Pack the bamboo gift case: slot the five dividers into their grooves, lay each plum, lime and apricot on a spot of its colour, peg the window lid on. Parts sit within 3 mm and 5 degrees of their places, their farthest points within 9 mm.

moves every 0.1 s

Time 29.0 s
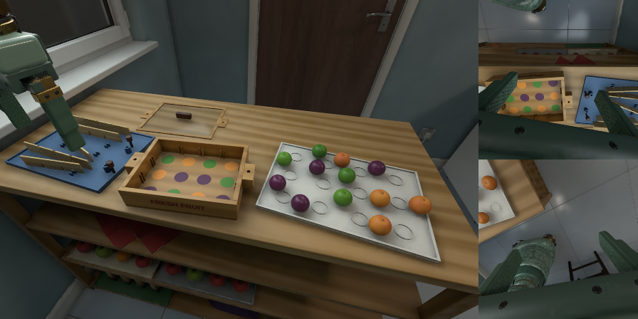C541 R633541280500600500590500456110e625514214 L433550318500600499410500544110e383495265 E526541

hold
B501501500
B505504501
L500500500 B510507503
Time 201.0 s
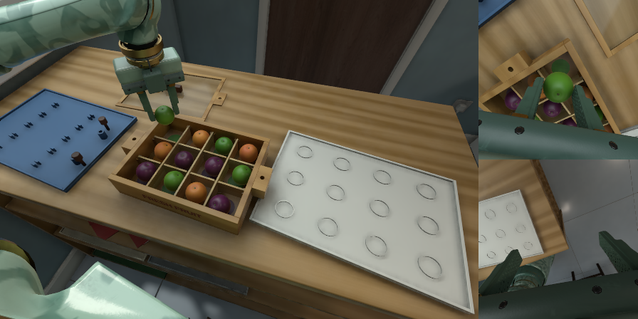C553 R633538283500600500590500456110e625510216 L461589346499600499591501541042e396542315 E526552

L503507501
L500502500500500499500
hold
hold
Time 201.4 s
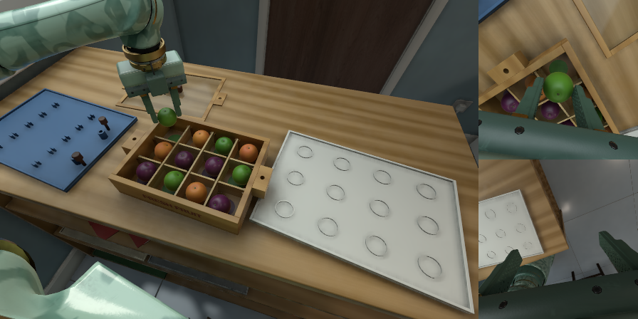C553 R633538283500600500590500456110e625510216 L461590347500600499591501541042e397543315 E526552

L500507499
L500515499
L500519500
L500520500
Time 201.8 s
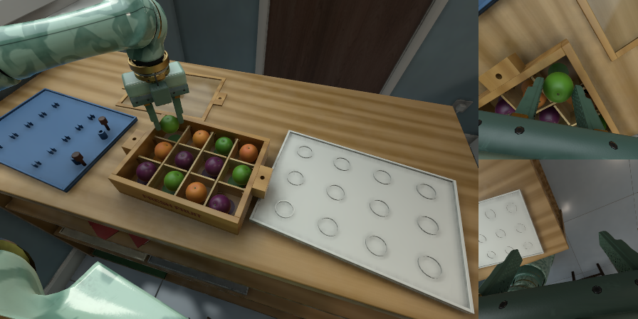C553 R633538283500600500590500456110e625510216 L461597347500600499591501541042e397545315 E526552

L499517500
L499514500
L500512500
L500510499
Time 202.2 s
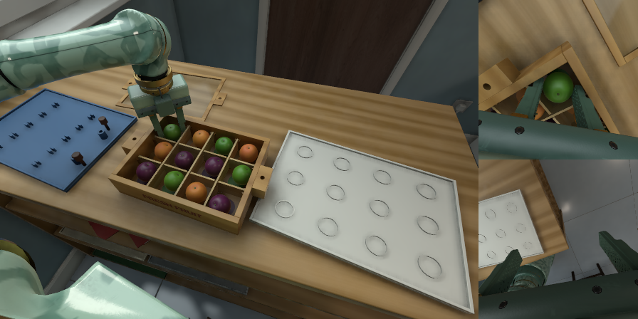C553 R633538283500600500590500456110e625510216 L461603347500600499591501541042e397548315 E526552

L500505499
L500501499
hold
hold
L500500500500500500503
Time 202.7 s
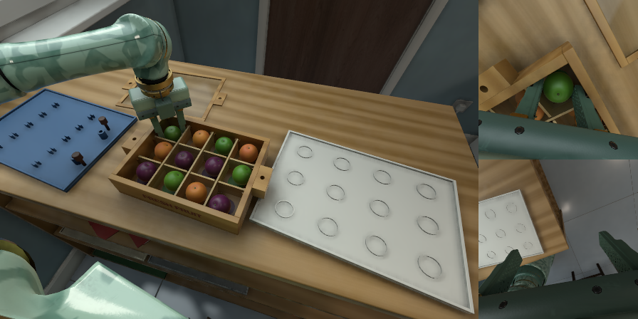C553 R633538283500600500590500456110e625510216 L461604347500600499591501541042e397549315 E526552

hold
hold
L499499499
hold
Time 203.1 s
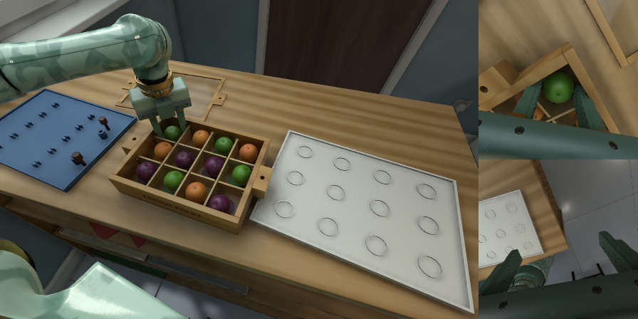C553 R633538283500600500590500456110e625510216 L461604347500600499591501541045e397549314 E526552

hold
hold
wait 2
L500493500
L501485499
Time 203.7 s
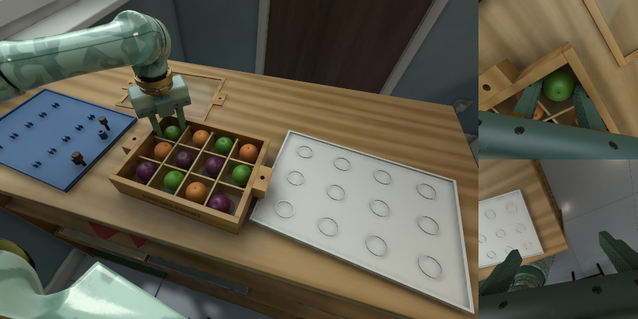C553 R633538283500600500590500456110e625510216 L461602347500600499591500541045e397548315 E526552

L503475495
L508470491
L519479481500499500500
L529493471
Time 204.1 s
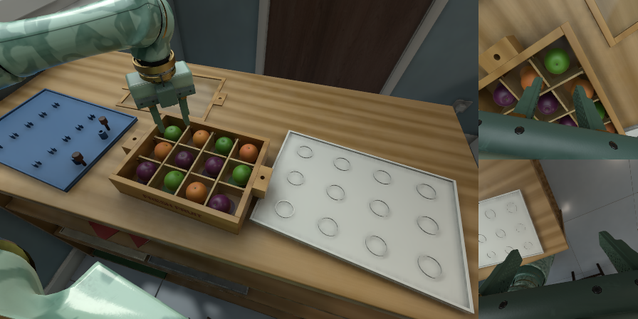C553 R633538283500600500590500456110e625510216 L467593341500600499591500542045e398545317 E526552

L533500466500499500500
L534501466500498500500
L533500467
L529501470499499500500
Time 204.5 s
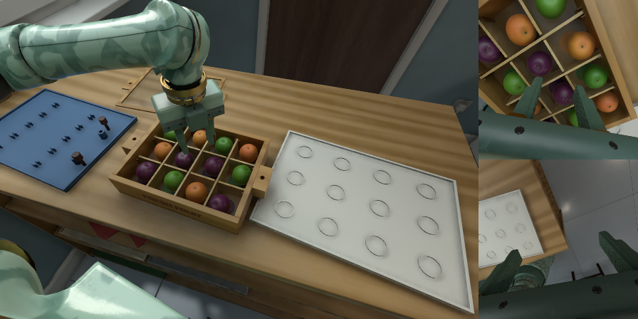C553 R633538283500600500590500456110e625510216 L482593326500600500590501544045e408545323 E526552

L520504479
L511506488
L505505494
hold
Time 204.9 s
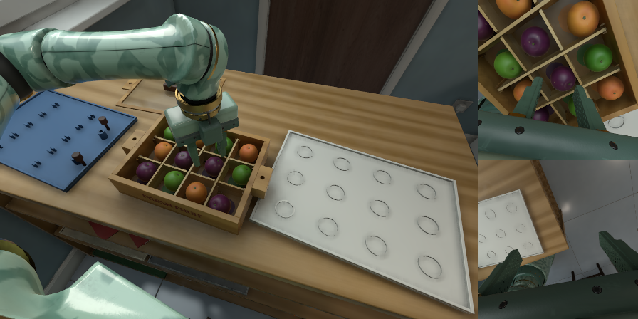C553 R633538283500600500590500456110e625510216 L486595321500600499590501544045e414546325 E526552

hold
L499499500
hold
hold
L500504500500501500500
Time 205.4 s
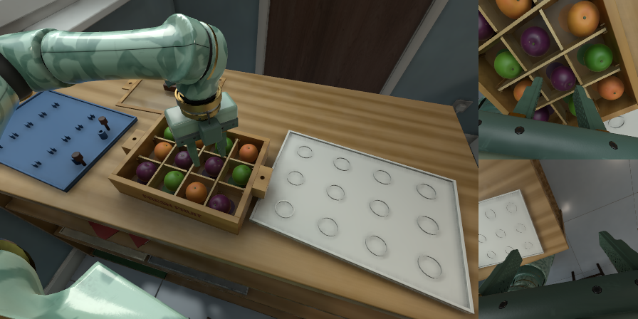C553 R633538283500600500590500456110e625510216 L486595321500600499590501544045e414546325 E526552

L500508500501502500500
L500509500501503500500
L500508499500503500500
L500506500
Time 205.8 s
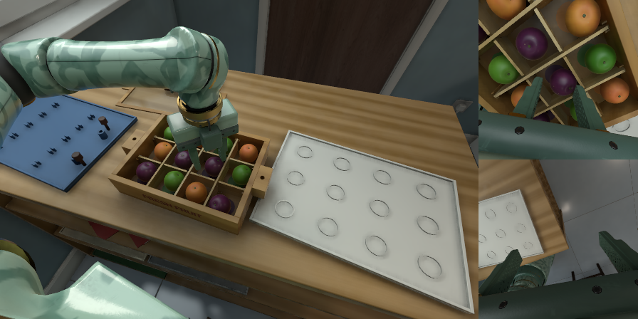C553 R633538283500600500590500456110e625510216 L486599321500600499591501541045e414549325 E526552

L499504500
L497502498
L496499497
L495498497
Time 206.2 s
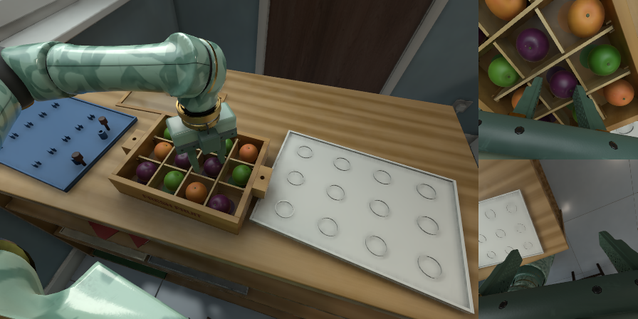C553 R633538283500600500590500456110e625510216 L485600321500600499592501540045e413550324 E526552

L495498498
L495498498
L494498497
L494499497
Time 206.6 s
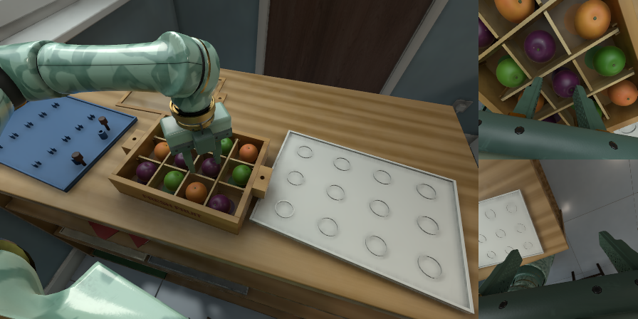C553 R633538283500600500590500456110e625510216 L483599320500600499592500540045e411549323 E526552

L495499497
L497497498
L499495499
hold
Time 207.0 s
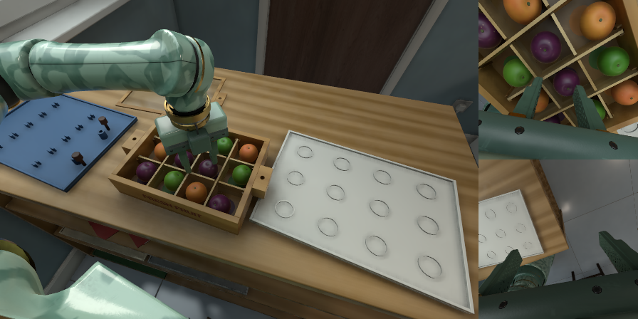C553 R633538283500600500590500456110e625510216 L482598319500600499592501540045e409548323 E526552

L500499500
hold
hold
hold
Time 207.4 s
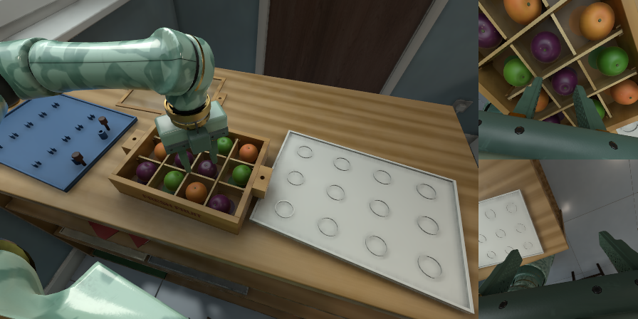C553 R633538283500600500590500456110e625510216 L482598319500600499591501540045e410548323 E526552

hold
hold
hold
hold
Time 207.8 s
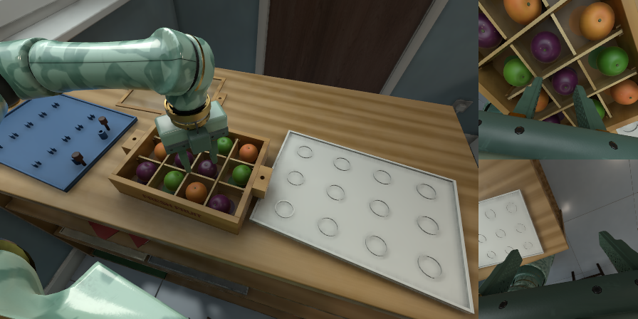C553 R633538283500600500590500456110e625510216 L482598319500600499591501540045e410548323 E526552

hold
L504499502
L509500503500499500500
L509503503
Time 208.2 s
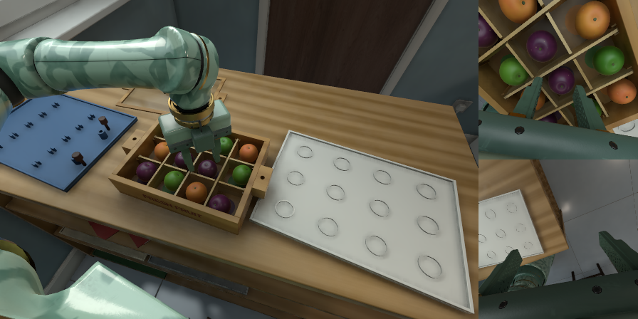C553 R633538283500600500590500456110e625510216 L484598320500600499591501541045e412548324 E526552

L506506502
L502507501
L500506500
L500504500
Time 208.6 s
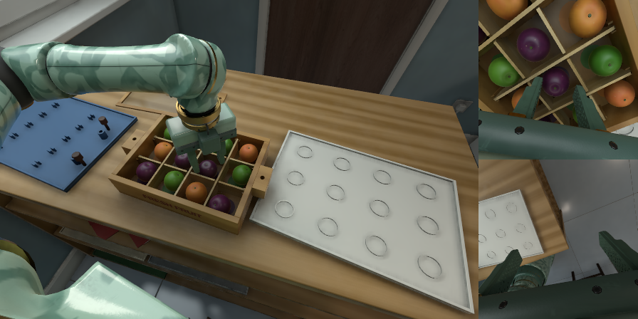C553 R633538283500600500590500456110e625510216 L485600321500600499591501541045e413550325 E526552

hold
hold
L500500500501499499497
L499499499
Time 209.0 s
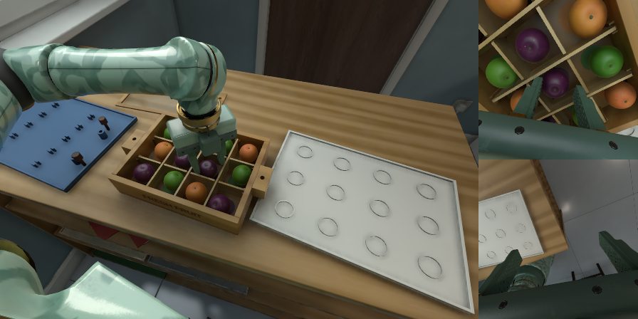C553 R633538283500600500590500456110e625510216 L485601321500600499591500542044e413550324 E526552

L499499499500500500500
L500500500500500500497
L500500500500500500500
L500500499500500500497
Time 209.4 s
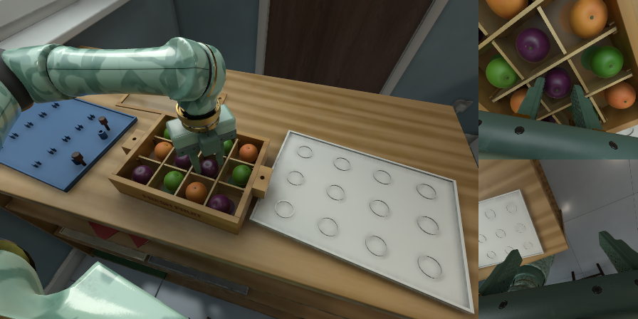C553 R633538283500600500590500456110e625510216 L485601321500600499591500542038e413550324 E526552

hold
L500499500500500500497
hold
hold
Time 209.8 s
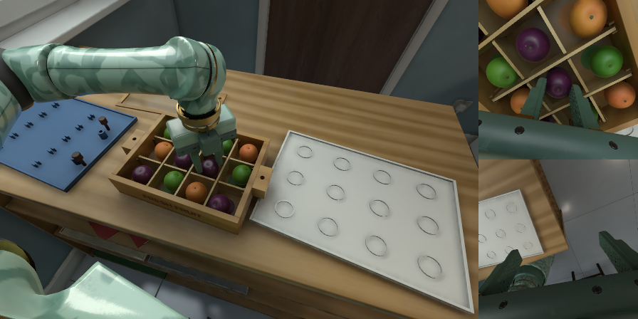C553 R633538283500600500590500456110e625510216 L485601321500600499591500542034e413550324 E526552

hold
hold
L499500499500500500504
hold
